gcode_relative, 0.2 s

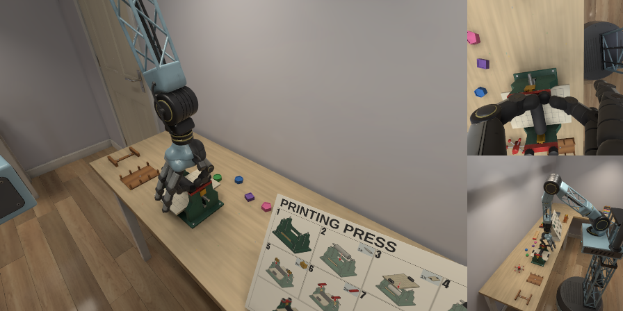R 511 -71 143, 0 0 -100, -95 33 0, 16, tips 0 -22 158, 30 99 175, 0 17 161, -30 99 175. Base. Camera 148 -519 640, 66 50 -56, 58 -81 -3

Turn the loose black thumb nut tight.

G91 G1 X0.0 Y0.0 Z0.0 A0.0 B0.0 C0.0 S1.0
M100 (thumb) 0.0 -7.6 4.9
M100 (middle) 0.0 11.6 8.8
